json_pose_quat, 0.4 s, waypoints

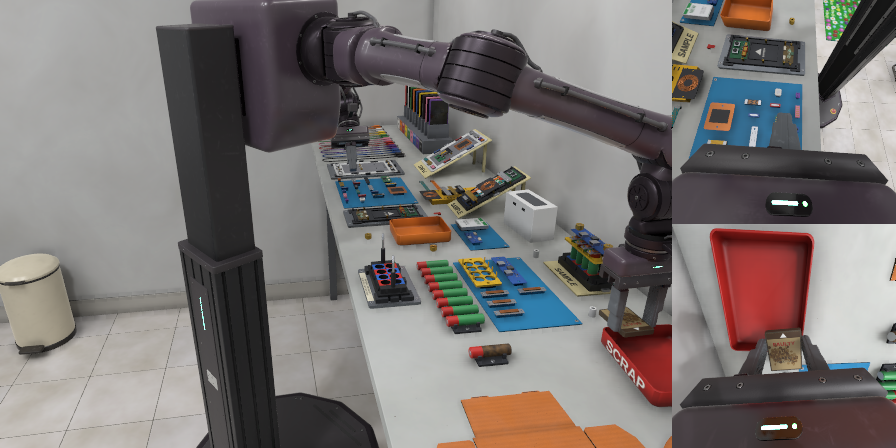R 242 -682 908, 0 1 -100, -86 52 1, 49. L 424 187 934, -38 -57 -73, -83 56 0, 0. Base. Camera -562 -950 1391, 58 72 -39, 77 -64 -3
{"right": {"position": [0.242, -0.682, 0.908], "rotation": [0.003, -0.492, 0.870, 0.005], "gripper": 0.049}, "left": {"position": [0.424, 0.187, 0.934], "rotation": [0.324, 0.437, -0.821, 0.173], "gripper": 0.000}, "base": [0.000, 0.000, 0.000]}

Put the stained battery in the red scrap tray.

{"right": {"position": [0.232, -0.736, 0.906], "rotation": [0.001, -0.435, 0.901, 0.001], "gripper": 0.040}, "left": {"rotation": [0.325, 0.437, -0.821, 0.174]}}
